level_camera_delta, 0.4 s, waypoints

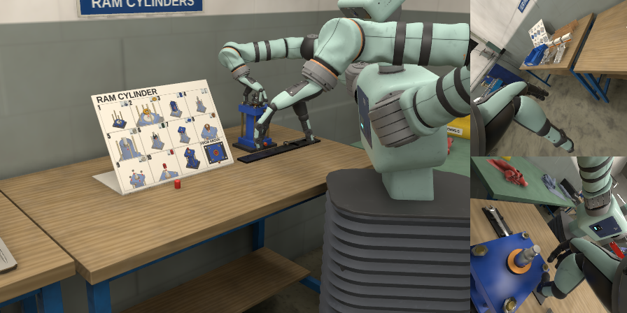R 75 414 1718, -1 100 0, 83 0 -56, 12, tips 11 22 90, 15 56 92, 6 38 57. L 93 267 855, 0 100 0, 96 0 26, 81, tips 13 10 103, 18 -89 104, 3 -90 105. Base. Camera 576, 0 33 94, 100 -1 0

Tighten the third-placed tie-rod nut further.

R501441509500487499501t502500501i499500500m499499506 L500500500 B500500500
